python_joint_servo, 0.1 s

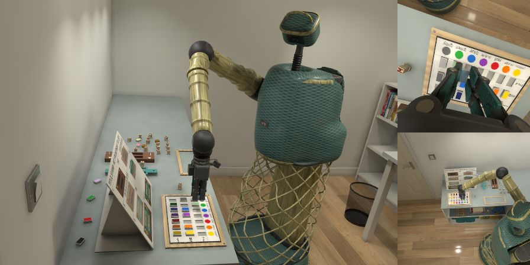R joints 118 -6 48 86 -50 -54 89, 711 224 78, -1 0 -100, 36 93 0, 18. Torso joints 611. Base. Camera 1332 1163 799, -50 -78 -37, -86 50 9
arm.servo_j([2.056, -0.112, 0.840, 1.498, -0.881, -0.936, 1.552])
arm.gripper.move(0.018)
torso.move(0.611)
base.move(0.000, 0.000, 0.000)

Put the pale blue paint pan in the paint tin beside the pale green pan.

arm.servo_j([2.024, -0.140, 0.826, 1.463, -0.894, -0.924, 1.566])
arm.gripper.move(0.000)
torso.move(0.612)
